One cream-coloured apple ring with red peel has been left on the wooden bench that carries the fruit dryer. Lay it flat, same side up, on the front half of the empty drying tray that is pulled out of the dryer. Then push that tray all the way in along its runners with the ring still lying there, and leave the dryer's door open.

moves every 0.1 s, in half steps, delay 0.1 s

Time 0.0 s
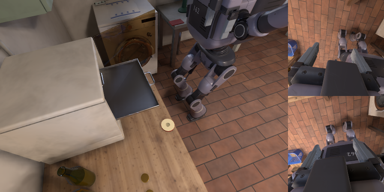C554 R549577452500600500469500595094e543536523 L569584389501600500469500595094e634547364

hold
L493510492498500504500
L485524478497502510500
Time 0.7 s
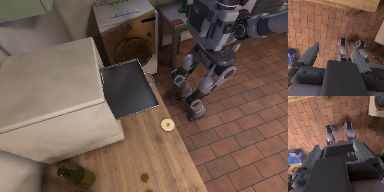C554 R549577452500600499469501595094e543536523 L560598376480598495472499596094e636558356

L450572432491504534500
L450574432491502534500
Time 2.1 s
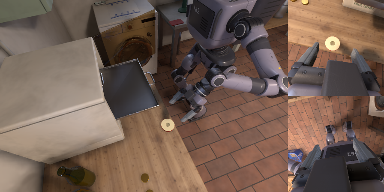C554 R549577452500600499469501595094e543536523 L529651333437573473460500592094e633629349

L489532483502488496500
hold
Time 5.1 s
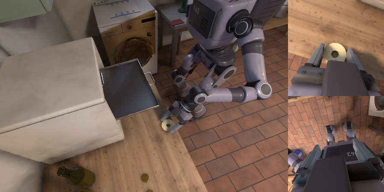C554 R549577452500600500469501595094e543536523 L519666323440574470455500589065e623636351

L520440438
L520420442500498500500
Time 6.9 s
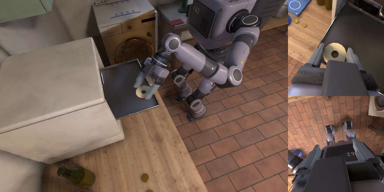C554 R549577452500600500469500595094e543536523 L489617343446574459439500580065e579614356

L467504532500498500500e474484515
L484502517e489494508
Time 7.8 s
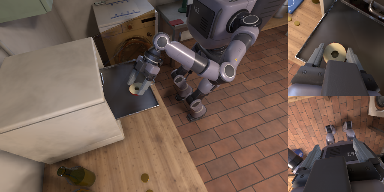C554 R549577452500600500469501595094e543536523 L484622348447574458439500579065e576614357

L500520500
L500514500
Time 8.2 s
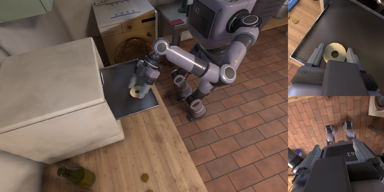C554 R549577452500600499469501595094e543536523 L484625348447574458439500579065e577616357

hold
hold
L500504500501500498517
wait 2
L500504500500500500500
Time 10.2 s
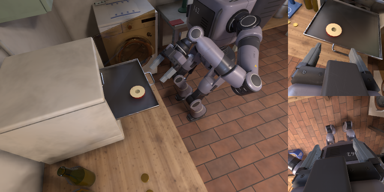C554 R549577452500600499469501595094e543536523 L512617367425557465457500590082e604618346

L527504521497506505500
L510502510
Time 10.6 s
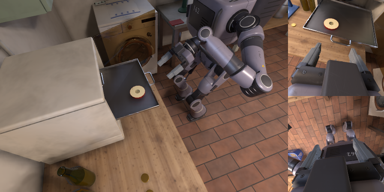C554 R549577452500600499469501595094e543536523 L517617371422553467461500592082e607618345

L494516503500500500460
L489532508500500500460
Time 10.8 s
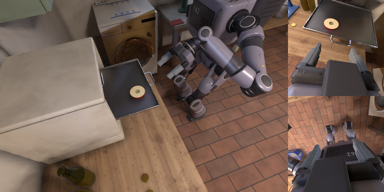C554 R549577452500600500469501595094e543536523 L517617371422553467461500592082e607619345

L483540511500500500460
L477538508500500500460
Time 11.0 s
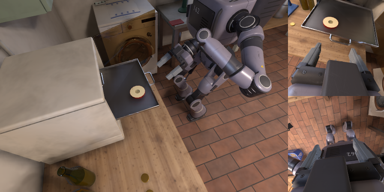C554 R549577452500600500469501595094e543536523 L515621372422553467461500592056e607621346

L471530503500500500460
L466518495500500500460e477518513
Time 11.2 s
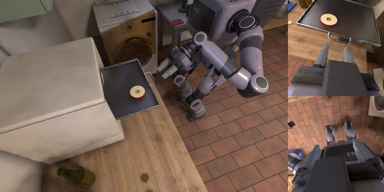C554 R549577452500600500469501595094e543536523 L513625373422553467461500592042e605623347

L464508492500500500460e475514512
L465502490500500500475e477508508
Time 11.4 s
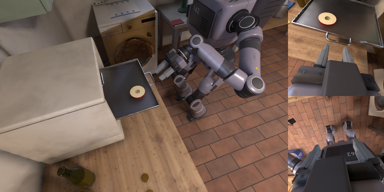C554 R549577452500600500469500595094e543536523 L509627372422553467460500592009e602624348

L467498489e480504507
L465498490500502500500
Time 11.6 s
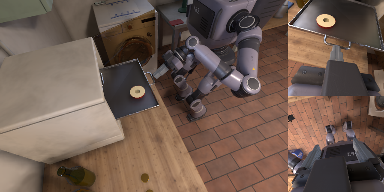C554 R549577452500600500469500595094e543536523 L505627371422553467460500592000e600625349

L457498486
L446500482499504502500
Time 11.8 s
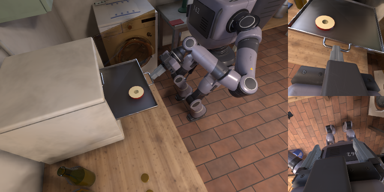C554 R549577452500600500469500595094e543536523 L501626370422554467461500592000e597625350

L432500479
L422500476499504502500
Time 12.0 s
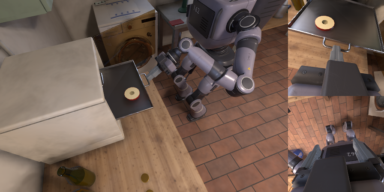C554 R549577452500600500469500595094e543536523 L493626367421553468463500593000e594625351

L412500473499506502500
L407500470500506504500
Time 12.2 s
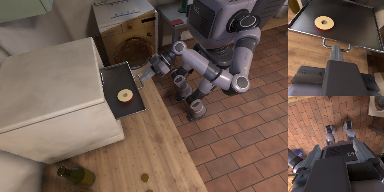C554 R549577452500600500469500595094e543536523 L486626365421553469464500593000e588624353

L405500469500506504500
L409500471498504504500
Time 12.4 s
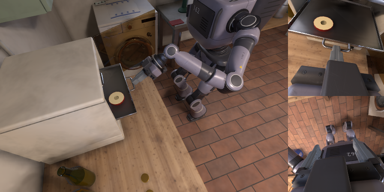C554 R549577452500600500469500595094e543536523 L476626362419551471466500594000e583623356

L418500474499504502500
L430500478499504502500
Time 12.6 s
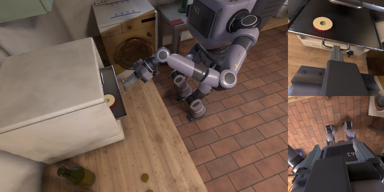C554 R549577452500600500469500595094e543536523 L467626359419551472467500594000e577621360

L443500483499504502500e464476521
L453500486e472478519
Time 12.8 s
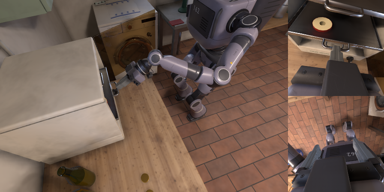C554 R549577452500600500469500595094e543536523 L460626356418550473469500595000e572619362

L465500490e478480515
L474500493499500502500e483484511
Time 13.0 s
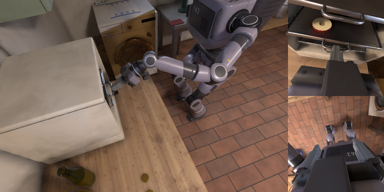C554 R549577452500600500469500595094e543536523 L455626355418550474469500595000e569617364

L480500494e486486509
L483500493e489486508
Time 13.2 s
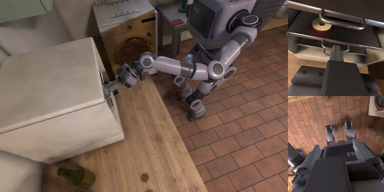C554 R549577452500600500469501595094e543536523 L453626354417549473469500595000e568615365

L488500496
hold
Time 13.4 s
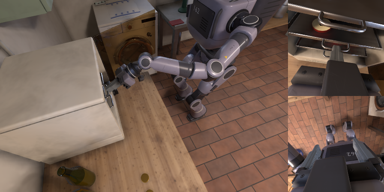C554 R549576452500600499469500595094e543536523 L452626354417550473469500595000e567614365

hold
hold
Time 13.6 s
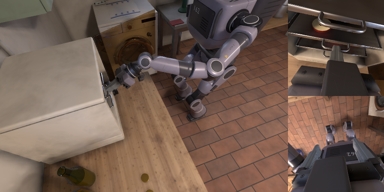C554 R549577452500600499469500595094e543536523 L452626354418550473469500595000e567614365

L508498502499500502540
L527496508499500502540
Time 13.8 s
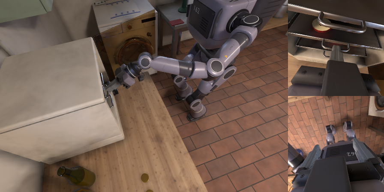C554 R549577452500600499469501595094e543536523 L452626354417550473470500595000e568614365

L553494515500500500540
L572488523502500501540
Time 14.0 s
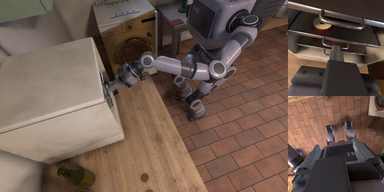C554 R549577452500600500469501595094e543536523 L458626356417549473469500595031e572616361

L583488527500500500540
L588488527500500500540
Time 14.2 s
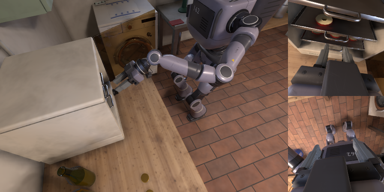C554 R549577452500600499469501595094e543536523 L466624359417549473469500595070e579617356

L584488525500500500524
L574490524
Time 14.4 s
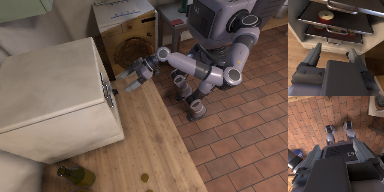C554 R549577452500600499469501595094e543536523 L475623361417549473469500595094e585617352

L556494519
L539494512
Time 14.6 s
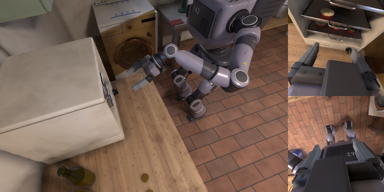C554 R549577452500600499469501595094e543536523 L481622364417549473470500595094e590617350

L522498505
L508500502
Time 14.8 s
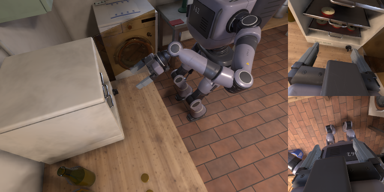C554 R549577452500600499469501595094e543536523 L484622364417549473470500595094e592617349

L500500500
hold
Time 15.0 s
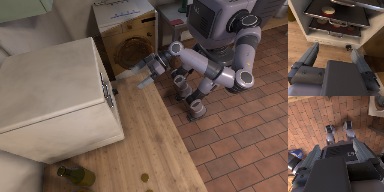C554 R549577452500600500469501595094e543536523 L484622364417549473469500595094e592617349

hold
hold
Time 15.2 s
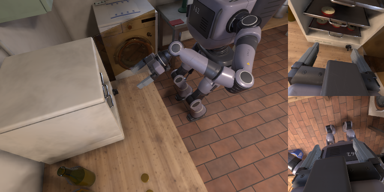C554 R549577452500600500469501595094e543536523 L484622364417549473469500595094e592617349

hold
hold
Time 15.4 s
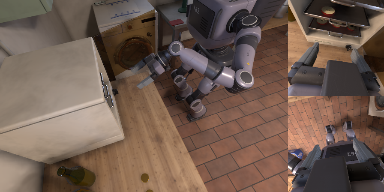C554 R549577452500600500469501595094e543536523 L484622364417549473469500595094e591617349

hold
hold
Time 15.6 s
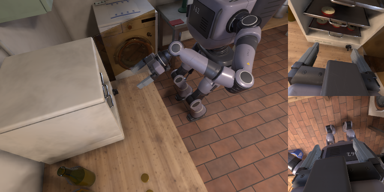C554 R549577452500600500469501595094e543536523 L484622364417549473469500595094e591617349

done
